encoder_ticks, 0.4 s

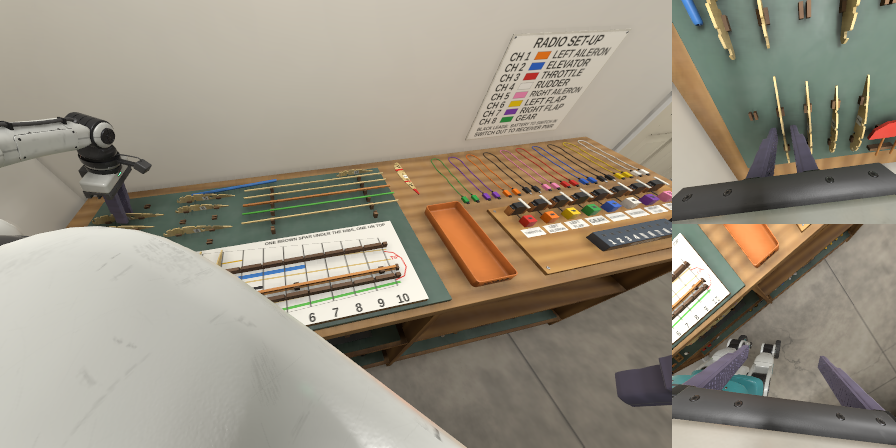R joints 131 60 -98 129 -57 98 -109, 297 -225 269, 0 0 -100, 0 -100 0, 128. L joints 73 100 -97 64 83 -74 -76, 160 806 32, -25 24 -94, -69 -72 0, 25. Torso joints 398. Base. Head 34 49. Camera 135 44 504, 55 37 -75, 56 -83 0
3534,2727,938,3519,1404,3166,805,128,2882,3190,946,2775,2988,1203,1178,25,398,0,0,2048,2438,2602

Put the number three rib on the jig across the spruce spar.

3533,2727,938,3519,1404,3166,805,128,2881,3189,944,2773,2990,1205,1178,0,398,0,0,2048,2437,2602
